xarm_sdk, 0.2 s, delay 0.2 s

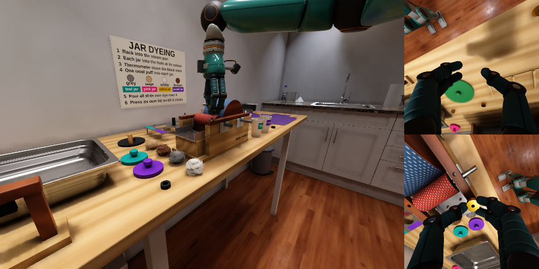R 463 -409 1028, -2 2 -100, -88 46 3, 13, tips 0 -15 144, 12 16 146, -12 14 146. L 453 476 1009, -3 -9 -100, 45 89 -9, 34, tips 0 26 146, 12 -25 146, -12 -25 147. Base. Head -46 17. Camera 173 -67 1083, 67 -68 -30, -72 -70 0
right.set_servo_cartesian([462.6, -409.5, 1027.7, 178.3, 0.6, -117.7])
right.set_gripper_position(86)
right.move_thumb(0.0, -15.0, 144.4)
right.move_index(11.5, 16.1, 145.8)
right.move_middle(-11.5, 13.6, 145.8)
left.set_servo_cartesian([453.4, 476.2, 1009.2, -174.7, 0.5, 153.0])
left.set_gripper_position(228)
left.move_thumb(0.0, 26.0, 145.7)
left.move_index(11.5, -24.7, 146.3)
left.move_middle(-11.5, -25.1, 146.7)
base.move(0.0, 0.0, 0.0)
head.move(-45.8, 17.2)

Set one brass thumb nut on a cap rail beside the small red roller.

right.set_servo_cartesian([465.3, -406.6, 1025.1, 178.3, 0.6, -117.8])
right.set_gripper_position(0)
right.move_thumb(0.0, 2.2, 136.4)
right.move_index(11.5, -1.7, 138.0)
right.move_middle(-11.5, 1.1, 140.5)
left.set_servo_cartesian([453.2, 476.5, 1009.1, -174.7, 0.5, 153.0])
left.move_index(11.5, -25.5, 146.3)
left.move_middle(-11.5, -25.5, 146.6)
base.move(0.1, -0.1, 0.0)
